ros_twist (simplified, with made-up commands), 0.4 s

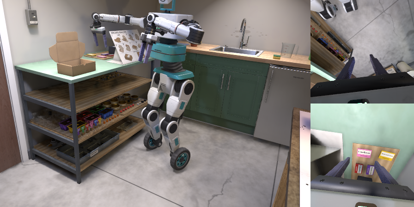R 276 -660 973, -22 -6 -97, 36 -93 -2, 98. L 403 179 1001, 24 -3 -97, 11 99 0, 60. Base. Camera 1283 1402 1307, -59 -72 -37, -79 62 5

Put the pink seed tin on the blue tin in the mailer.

right_twist: {linear: {x: -0.004, y: -0.007, z: -0.084}, angular: {x: -0.01, y: 0.01, z: -0.04}}
right_gripper: {position: 0.098}
left_twist: {linear: {x: 0.000, y: 0.000, z: 0.000}, angular: {x: 0.00, y: 0.00, z: 0.00}}
left_gripper: {position: 0.060}
cmd_vel: {linear: {x: 0.000, y: 0.000}, angular: {z: 0.000}}
